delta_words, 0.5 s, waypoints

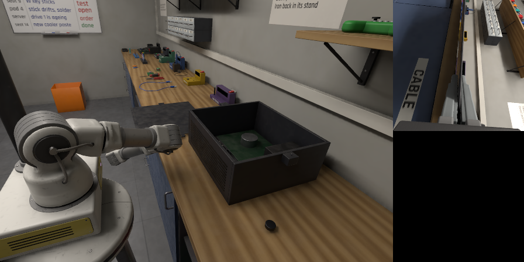R -249 565 980, 42 0 91, 0 -100 0, 3. Camera 562, 1 49 87, 100 -3 0

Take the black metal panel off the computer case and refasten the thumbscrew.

R right 2 down 7 tipaway 0 open 12
